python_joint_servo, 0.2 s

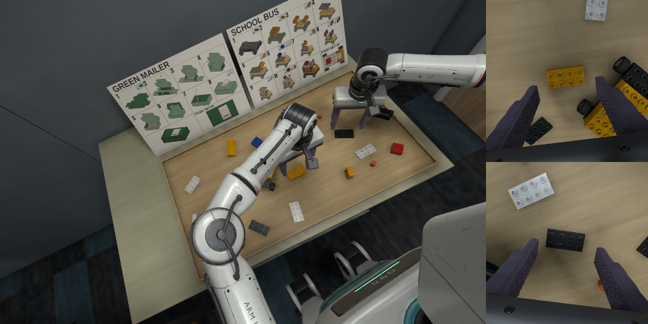R joints 106 49 -108 91 -79 84 -105, 505 -284 73, 0 1 -100, 57 82 1, 78. L joints 108 -3 -110 70 115 -78 62, 475 -61 85, 0 0 -100, 9 100 0, 78. Torso joints 281. Base. Camera 240 127 811, 43 -7 -90, -50 -85 -17
right.servo_j([1.845, 0.850, -1.881, 1.580, -1.386, 1.465, -1.841])
right.gripper.move(0.078)
left.servo_j([1.893, -0.057, -1.914, 1.218, 2.008, -1.366, 1.083])
left.gripper.move(0.078)
torso.move(0.281)
base.move(0.000, 0.000, 0.000)

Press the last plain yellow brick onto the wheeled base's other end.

right.servo_j([1.844, 0.855, -1.882, 1.581, -1.388, 1.468, -1.846])
left.servo_j([1.891, -0.059, -1.911, 1.219, 2.006, -1.362, 1.085])
